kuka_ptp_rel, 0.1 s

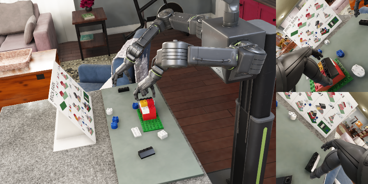R joints 91 72 -112 110 50 -45 57, 519 -334 66, 0 0 -100, 100 -1 0, 77, tips 13 -5 105, 20 84 106, 5 84 105, -8 34 55, -18 33 50. L joints 106 4 -117 111 58 -73 116, 445 -69 106, 0 0 -100, -100 3 0, 70, tips 12 2 104, 19 -80 105, 5 -80 104, -9 -36 48, -19 -35 43. Torso joints 812. Base. Camera 670 1156 853, -13 -86 -50, -97 21 -9

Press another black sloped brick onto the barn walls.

R: PTP_REL {A1 0.07, A2 0.04, A3 0.02, A4 0.06, A5 0.07, A6 -0.07, A7 -0.06}
R: GRIP(76.6)
L: PTP_REL {A1 1.13, A2 3.19, A3 -1.33, A4 1.97, A5 -0.49, A6 0.75, A7 -0.16}
L: GRIP(71.2)
L: SET_little({little_x -0.1, little_y 0.5, little_z 1.4})
